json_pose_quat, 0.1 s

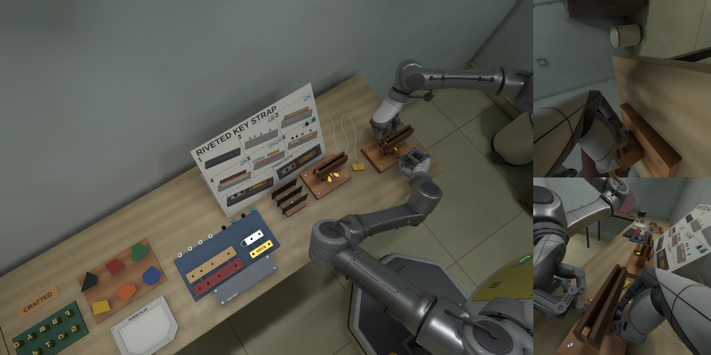R 623 -112 71, -38 -7 -92, 0 100 -8, 14, tips 15 28 134, 18 66 135, 7 49 67, -11 47 60. L 552 -118 51, 88 0 -47, 10 98 18, 0, tips 23 -48 87, 18 -52 135, 7 -47 80, -11 -44 71. Base. Camera 386 540 1135, 30 -20 -93, -55 -84 0
{"right": {"position": [0.623, -0.112, 0.071], "rotation": [0.195, -0.010, -0.980, 0.039], "gripper": 0.014, "thumb": [0.015, 0.028, 0.134], "index": [0.018, 0.066, 0.135], "middle": [0.007, 0.049, 0.067], "ring": [-0.011, 0.047, 0.060]}, "left": {"position": [0.552, -0.118, 0.051], "rotation": [0.511, 0.090, 0.853, 0.053], "gripper": 0.000, "thumb": [0.023, -0.048, 0.087], "index": [0.018, -0.052, 0.135], "middle": [0.007, -0.047, 0.080], "ring": [-0.011, -0.044, 0.071]}, "base": [0.000, 0.000, 0.000]}

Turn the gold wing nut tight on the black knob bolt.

{"right": {"position": [0.623, -0.113, 0.071], "rotation": [0.195, -0.009, -0.980, 0.040], "gripper": 0.000, "thumb": [0.013, 0.045, 0.129], "index": [0.020, 0.050, 0.130], "middle": [0.007, 0.048, 0.068], "ring": [-0.011, 0.046, 0.060]}, "left": {"position": [0.537, -0.108, 0.071], "rotation": [0.511, 0.091, 0.853, 0.053], "thumb": [0.023, -0.048, 0.086], "index": [0.018, -0.054, 0.135], "middle": [0.006, -0.047, 0.080]}}
